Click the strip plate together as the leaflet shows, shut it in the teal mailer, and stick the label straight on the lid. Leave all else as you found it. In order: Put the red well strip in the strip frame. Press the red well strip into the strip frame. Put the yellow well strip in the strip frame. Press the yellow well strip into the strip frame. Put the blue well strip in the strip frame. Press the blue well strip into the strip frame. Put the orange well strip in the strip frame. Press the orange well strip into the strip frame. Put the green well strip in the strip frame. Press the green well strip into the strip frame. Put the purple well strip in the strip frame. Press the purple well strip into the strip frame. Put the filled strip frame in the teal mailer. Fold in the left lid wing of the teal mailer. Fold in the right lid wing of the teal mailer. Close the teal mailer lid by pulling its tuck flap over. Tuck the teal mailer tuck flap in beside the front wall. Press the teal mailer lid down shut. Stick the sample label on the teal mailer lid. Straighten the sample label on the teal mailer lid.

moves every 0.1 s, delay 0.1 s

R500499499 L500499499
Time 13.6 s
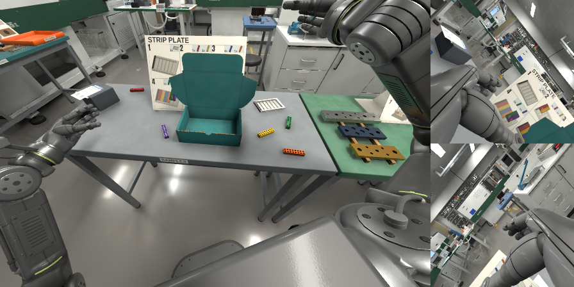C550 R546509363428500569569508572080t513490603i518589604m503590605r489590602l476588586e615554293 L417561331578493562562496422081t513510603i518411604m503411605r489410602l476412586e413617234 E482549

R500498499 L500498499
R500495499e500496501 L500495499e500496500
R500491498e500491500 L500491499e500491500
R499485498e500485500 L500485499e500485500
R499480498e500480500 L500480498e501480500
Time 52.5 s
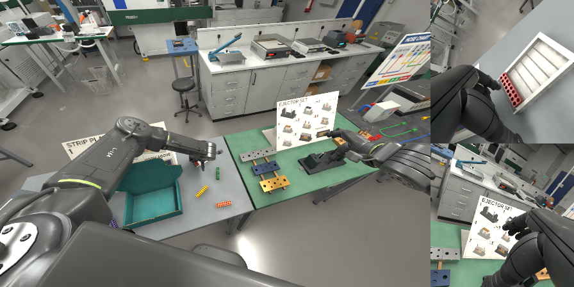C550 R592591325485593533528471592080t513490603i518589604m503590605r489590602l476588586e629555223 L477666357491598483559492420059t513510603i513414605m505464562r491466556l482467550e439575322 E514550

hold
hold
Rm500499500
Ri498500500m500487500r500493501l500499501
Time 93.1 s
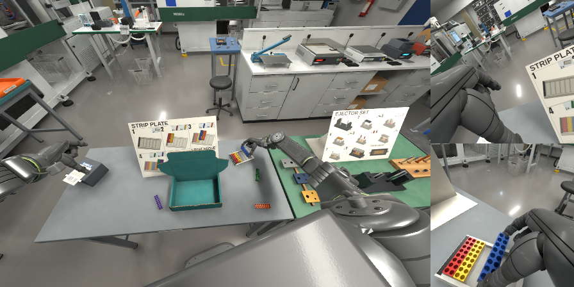C551 R544665378449583478460500592048t512496605i513577606m506537553r492535547l482535542e587599299 L399591316511593535538529412059t513510603i513414605m505464562r491466556l482467550e373547210 E481550

R501502499
hold
hold
R490505497e496501502
R482511495500501500500e492504502
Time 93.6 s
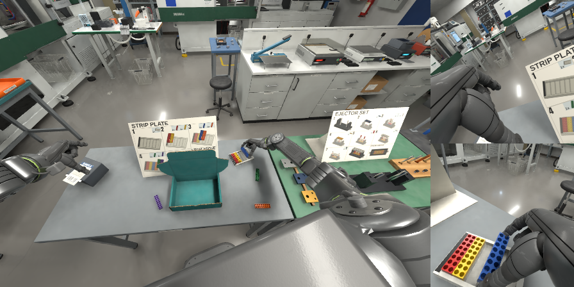C550 R544666378450584478461500592048t512496605i513577606m506537553r492535547l482535542e586600299 L399591316511593535538529412059t513510603i513414605m505464562r491466556l482467550e373547210 E481550

R481514495
R488513496
R495511497
R498509498
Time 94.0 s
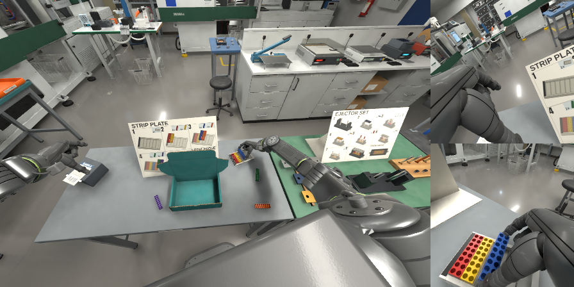C551 R540670377450584479461500592048t512496605i513577606m506537553r492535547l482535542e584602300 L399591316511593535538529412059t513510603i513414605m505464562r491466556l482467550e373547210 E481550

R499508498
R498506499
R499506499
R499505499
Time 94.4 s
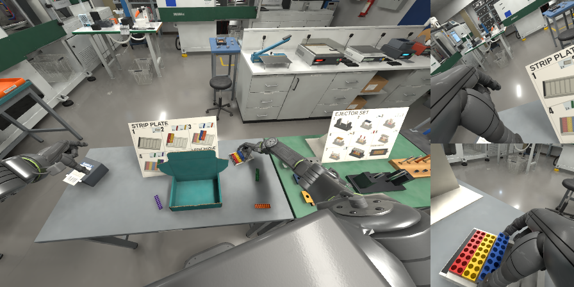C551 R539673376450584479461500592048t512496605i513577606m506537553r492535547l482535542e582603300 L399591316511593535538529412059t513510603i513414605m505464562r491466556l482467550e373547210 E481550

R501503499
R502502500
R503500500
Rt501514502i500486500r500501500
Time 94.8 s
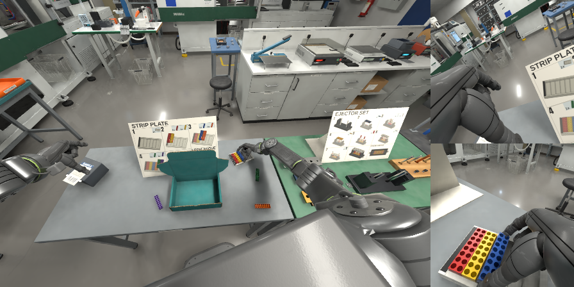C551 R539674376449584479461500592048t513496605i513577606m506537553r492535547l482535542e580603300 L399591316511593535538529412059t513510603i513414605m505464562r491466556l482467550e373547210 E481550

hold
hold
hold
Rt500507501i500493500
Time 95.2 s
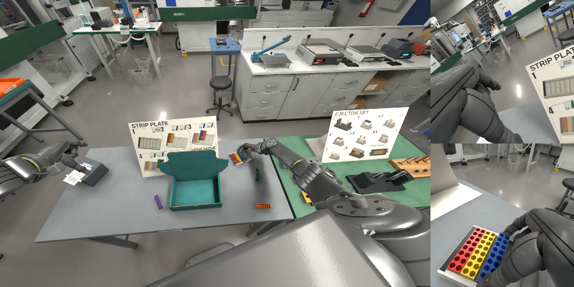C550 R539674377450584479461500592048t513497605i512577606m506537553r492536547l482535542e580603301 L399591316511593535538529412059t513510603i513414605m505464562r491466556l482467550e373547210 E481550

Rt499500500i501500500
Rt500499500i500501500
Rt500498500i500501501
Rt500498500i499502501
